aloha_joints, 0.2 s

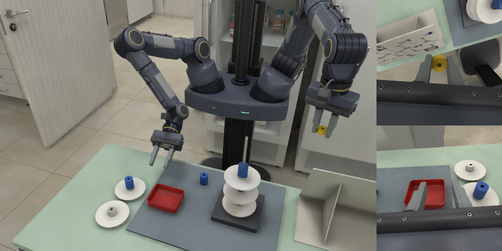R joints 23 62 21 118 2 -66 138, 577 -171 121, 93 1 -38, 2 -100 0, 43. L joints -16 38 -36 58 2 84 141, 567 311 356, 0 0 -100, -43 -90 0, 25. Torso joints 530. Base. Camera 1296 189 824, -78 -27 -56, -32 95 -2
[-0.276, 0.668, -0.634, 1.014, 0.033, 1.475, 2.468, 0.23, 0.394, 1.079, 0.367, 2.054, 0.036, -1.159, 2.416, 0.39, 0.530, 0.000, 0.000, 0.000]

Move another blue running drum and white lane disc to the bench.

[-0.276, 0.667, -0.634, 1.014, 0.033, 1.475, 2.468, 0.00, 0.292, 1.092, 0.412, 2.075, 0.122, -1.190, 2.368, 0.39, 0.530, 0.000, 0.000, 0.000]
